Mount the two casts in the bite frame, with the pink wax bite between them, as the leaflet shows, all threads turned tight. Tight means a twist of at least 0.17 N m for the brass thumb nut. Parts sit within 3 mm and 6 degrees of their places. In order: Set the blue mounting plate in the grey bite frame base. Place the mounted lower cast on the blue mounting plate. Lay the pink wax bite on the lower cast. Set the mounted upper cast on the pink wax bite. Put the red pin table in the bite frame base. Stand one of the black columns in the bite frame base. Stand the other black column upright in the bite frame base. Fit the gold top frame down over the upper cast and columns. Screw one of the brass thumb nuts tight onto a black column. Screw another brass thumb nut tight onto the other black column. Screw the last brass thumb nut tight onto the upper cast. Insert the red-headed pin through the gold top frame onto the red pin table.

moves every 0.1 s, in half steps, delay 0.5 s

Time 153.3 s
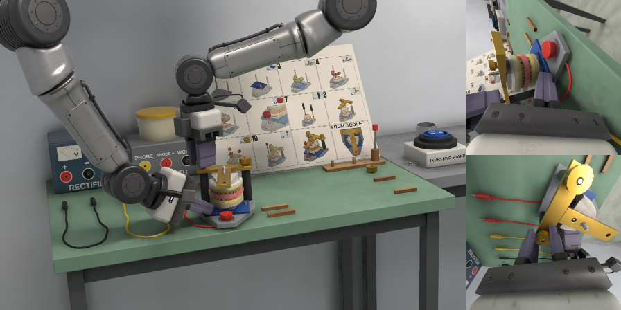C516 R478601597502600500540499408023e554527603 L481618579576548545459588475000e416520546

R502502499503614498500e470470432
R502502499502614499500
R503502501503614501500
R502502499503614498500e463470450 L501508502
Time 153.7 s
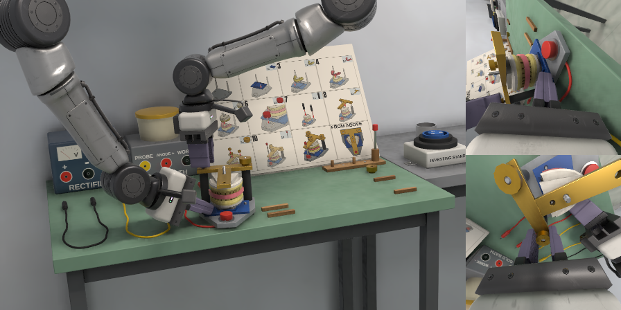C516 R478601597502600500459500409023e551522586 L481618579576548545459588475000e416520546

R502502499503614498500e482488478
R502502499502614499511e494498494
R503502501502614499500e496498498
R502502499502606499500e497498499
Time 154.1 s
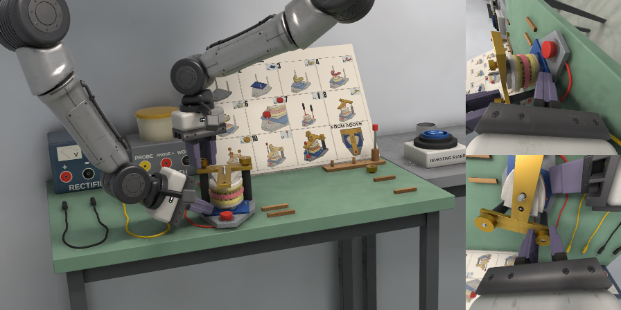C516 R478601597502600499405502469023e544515571 L481618579576548545459588475000e416520546

R502502499502568499500e501500502 L501506502
hold
hold
hold
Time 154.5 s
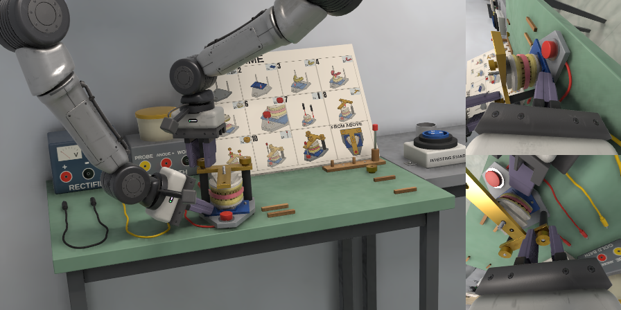C516 R478601597502600500414502550023e541513568 L481618579576548545459588475000e416520546

L501508502
hold
hold
R499500503499452503500
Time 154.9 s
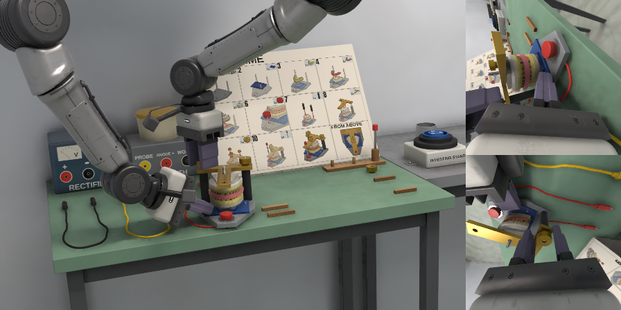C516 R478601597502600500440502580034e542513568 L481618579576548545459588475000e416520546

R499500503500402504500e548534555
R504500502500380504500
R503500501498380501500
R501500502500382500500e531532582
R501502502500382500500 L501506502
R503502501499380498500
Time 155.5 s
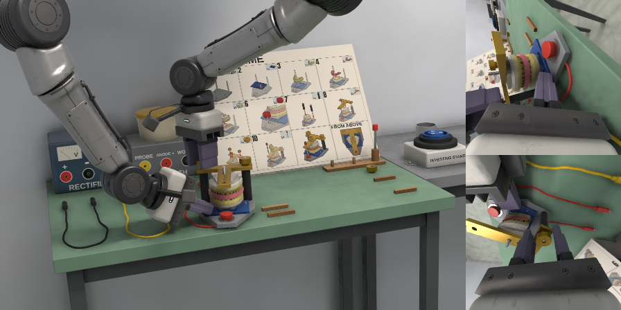C516 R478601597501600500423501564034e546516574 L481618579576548545459588475000e416520546

R500500500497380499500e511524587
R501500502498380501500 L501508502
R501500502500380500500
R500500500500382500500
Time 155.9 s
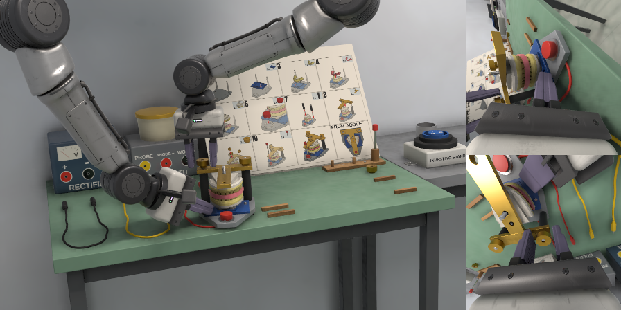C516 R478601597500600501402500482034e554523590 L481618579576548545459588475000e416520546

R501502502500382500500e486510585
R501500502499380498500
R501500502499380498500
R500500500497382499500 L501506502
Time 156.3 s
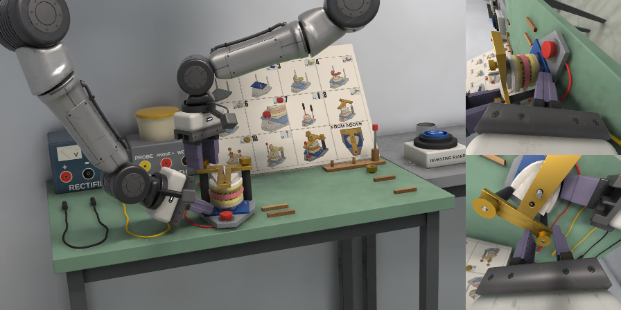C516 R478601597500600500452500412034e555527608 L481618579576548545459588475000e416520546

R500500500498382501500
R500500500500380500500e456494578
R500500500500380500500
R499500503500382500500
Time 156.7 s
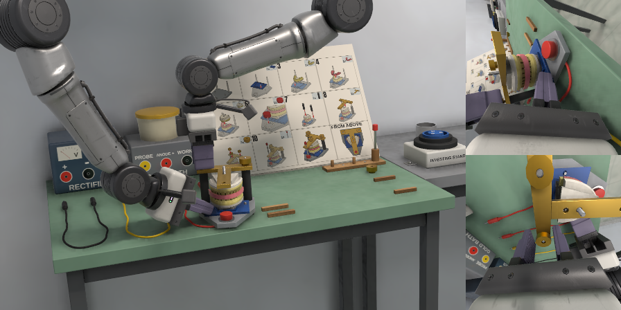C516 R478601597500600501537500407034e550529625 L481618579576548545459588475000e416520546

R500498500499382498500 L501508502
R500500500499380498500
R500500500500380500500
R501500502498384501500
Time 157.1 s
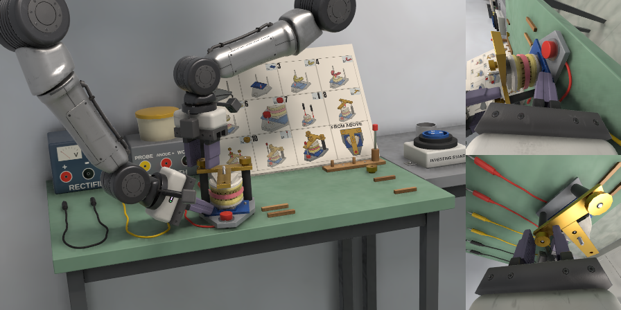C516 R478601597500600501595500470034e542528641 L481618579576548544459588475000e416520546

R501500502499388498500e450478530
R501500502499398498500e484492508
R501500497499410498481e512504493
R502500499500428500500e523510488
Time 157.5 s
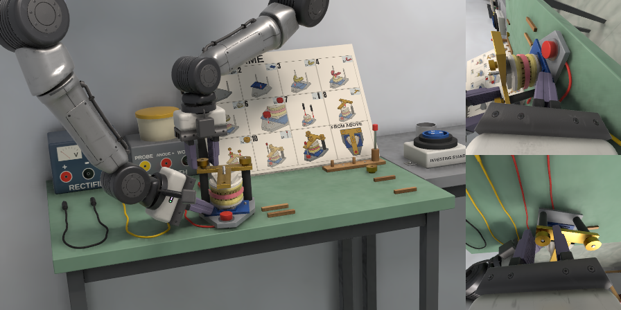C516 R478601597500600500584500554034e529524653 L481618579576548545459588475000e416520546

R500500500500448500500e523510488 L501506502
R502500503500472500500
hold
hold
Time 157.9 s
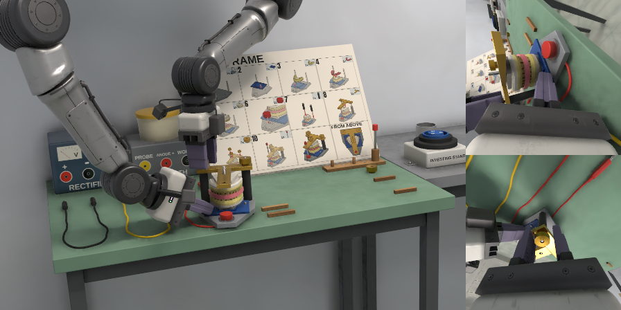C516 R478601597500600500521500598034e524521656 L481618579576548545459588475000e416520546

L501508502
hold
hold
R500498500500548500500
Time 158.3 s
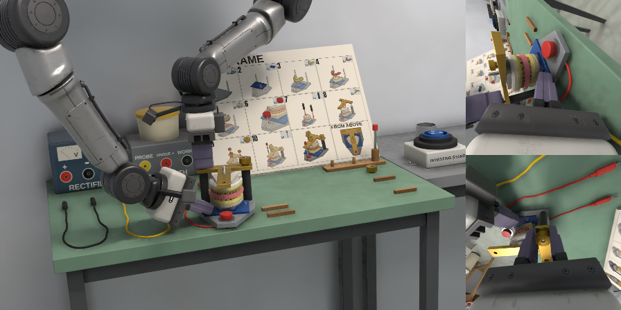C516 R478601597500600500489500599023e526523655 L481618579576548544459588475000e416520546

R500498500500598500500
R500498500500620500500
R501500502500620500500
R501498502500620500500
R501498502500620500500
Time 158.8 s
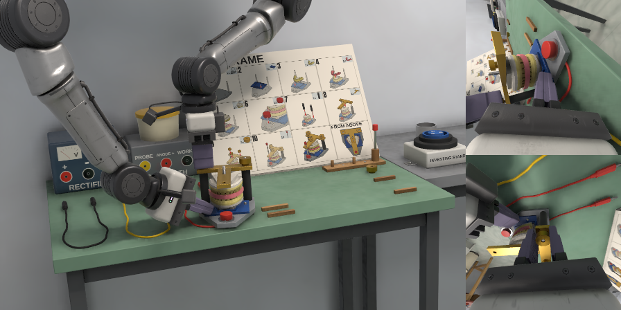C516 R478601597500600500501500600023e528523654 L481618579576548545459588475000e416520546

R499498503500620500500
R499498503500620500500
R502498503500620500500
R502498503502620499500
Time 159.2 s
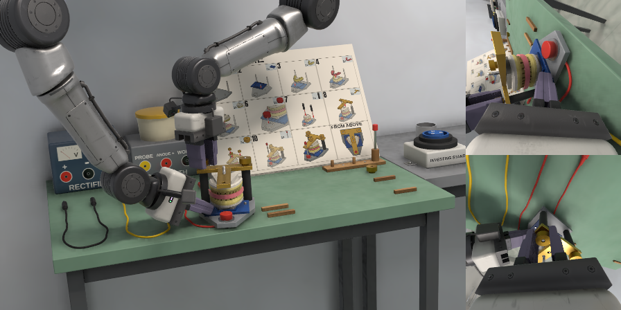C516 R478601597500600500578500562023e542528641 L481618579576548544459588475000e416520546

R502498503502620499500
R502498503502620499500
R501498502500620500500
R500498500500620500500 L500508500
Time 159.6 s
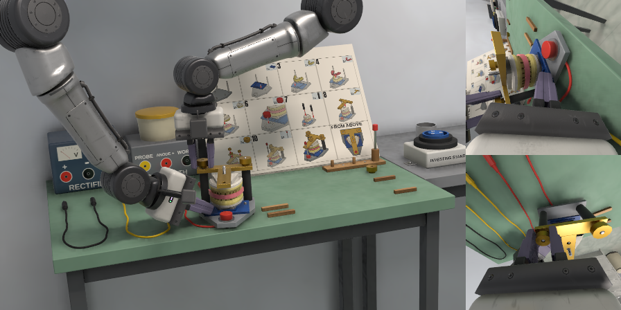C516 R478601597500600499598500479023e551529625 L481618579576548544459588475000e416520546

R500498500500620500500
R502498499500620500500
R502498499500620500500
R502498499498620501500
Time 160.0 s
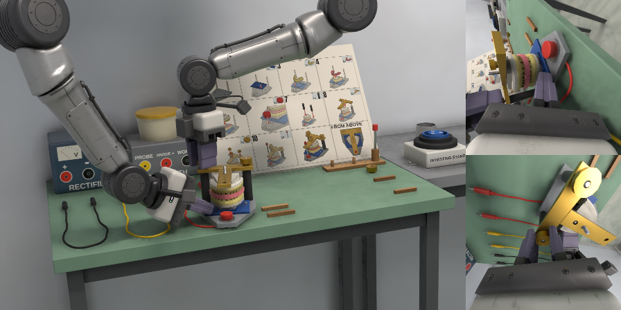C516 R478601597500600500546500411023e555528608 L481618579576548544459588475000e416521546

R501498497498620501500
R501498497498620501500
R498498497498620501500e458464430
R499498498498620501500
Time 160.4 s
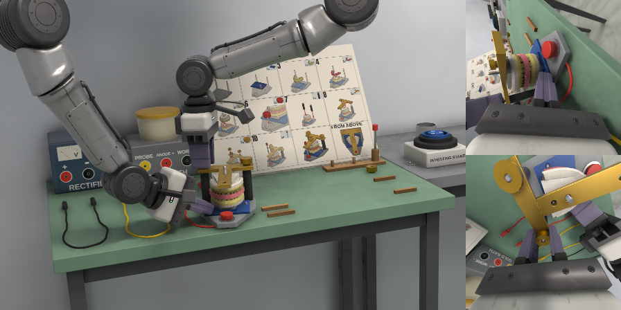C516 R478601597500600501460501408023e553523589 L481618579576548544459588475000e416521546

R499498498500618500500e468478463
R498498497500616500510e487492487
R499500498498614501500e496498498
R498498497498610501500e495496496
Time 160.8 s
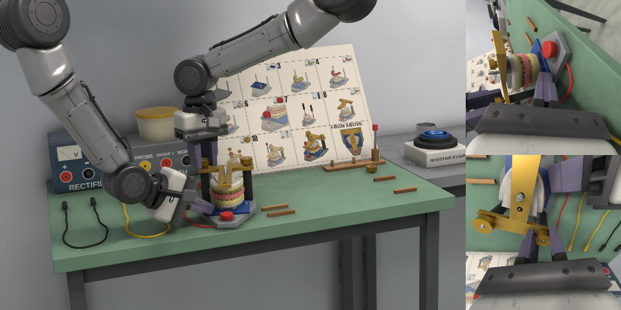C516 R479601597500600500404500473023e546516573 L481618579576548545459588475000e416520546

R498498497500576500500e495496496
R498498497500532500500
hold
hold
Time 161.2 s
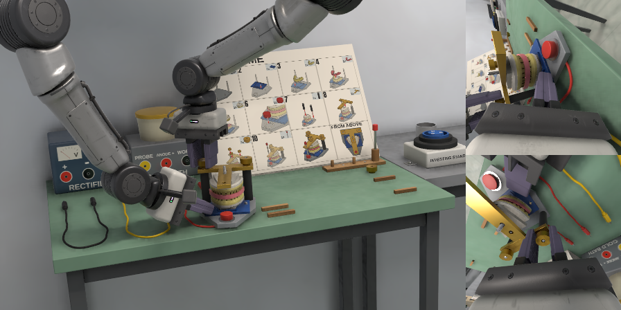C516 R479602597500600500417500556023e542512568 L481618579576548545459588475000e416520546

hold
hold
hold
hold
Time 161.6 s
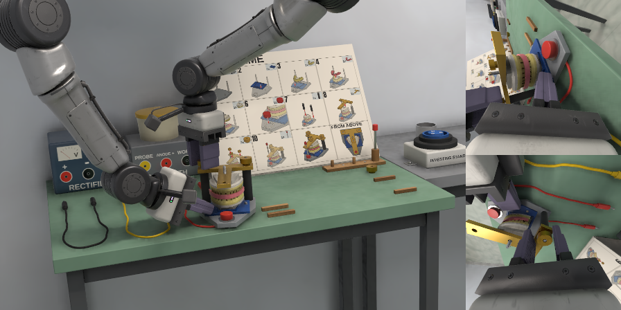C516 R479601597501600500440500580033e541512567 L481618579576548545459588475000e416520546

R499500503500452500500
R499500503500402500500e546536556
R504502502500382500500
R504502500498380501500
R503500501498380501500e537534580
R501500502500380500500
